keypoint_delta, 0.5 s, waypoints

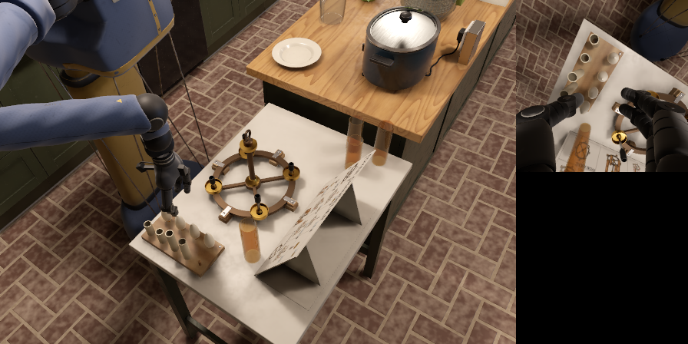R -308 1071 808, 1 100 0, 16 0 99, 62, tips 0 -43 176, 15 42 178, -15 42 178. Base. Camera 1255, -5 77 64, 100 7 0

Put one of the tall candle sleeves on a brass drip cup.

R464537428498501504504501494t500500500i500500500m500500500 B500500500
